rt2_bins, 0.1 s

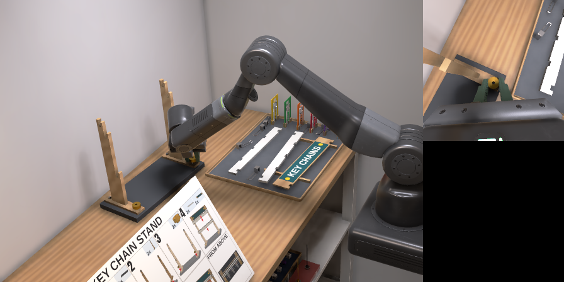R 747 -28 49, 19 -43 -88, -91 -41 0, 23. Base. Camera -242 1352 1107, 47 -72 -51, -86 -51 -8

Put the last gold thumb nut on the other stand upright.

0 128 128 128 128 128 98 255 128 128 128
